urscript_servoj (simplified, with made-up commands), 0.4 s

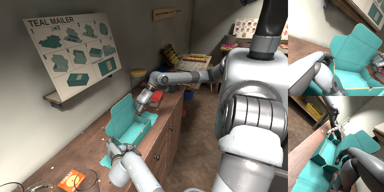R joints 17 53 -31 119 69 -56 -37, 519 -135 74, 22 5 -97, 22 97 10, 13, tips 17 26 107, 26 66 108, 6 44 77, -13 40 67. L joints 0 46 -30 112 81 -19 28, 511 96 38, 3 -91 -42, -100 -1 -3, 96, tips 18 14 121, 30 -112 120, 6 -111 122, -18 -110 119. Torso joints 661. Base. Camera 155 559 626, 39 -78 -49, -90 -43 -4
right: servoj([0.3037, 0.9312, -0.5324, 2.0781, 1.2095, -0.9823, -0.6536])
right: rq_move(220)
right: set_thumb([0.017, 0.026, 0.107])
right: set_index([0.026, 0.066, 0.108])
right: set_middle([0.006, 0.044, 0.077])
right: set_ring([-0.013, 0.040, 0.067])
left: servoj([-0.0071, 0.8039, -0.5193, 1.9505, 1.4065, -0.3283, 0.4918])
left: rq_move(0)
left: set_thumb([0.018, 0.014, 0.121])
left: set_index([0.030, -0.112, 0.120])
left: set_middle([0.006, -0.111, 0.122])
left: set_ring([-0.018, -0.110, 0.119])
set_torso([0.661])
set_base([0.000, 0.000, 0.0000])

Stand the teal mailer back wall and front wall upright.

right: servoj([0.3817, 0.9122, -0.5068, 1.9557, 1.3300, -1.0206, -0.7117])
right: set_thumb([0.018, 0.026, 0.107])
right: set_middle([0.006, 0.044, 0.075])
left: servoj([-0.0013, 0.8059, -0.5241, 1.9462, 1.4134, -0.3284, 0.4877])
left: rq_move(6)
left: set_thumb([0.016, -0.005, 0.124])
left: set_index([0.031, -0.096, 0.125])
left: set_middle([0.006, -0.103, 0.123])
left: set_ring([-0.020, -0.107, 0.120])
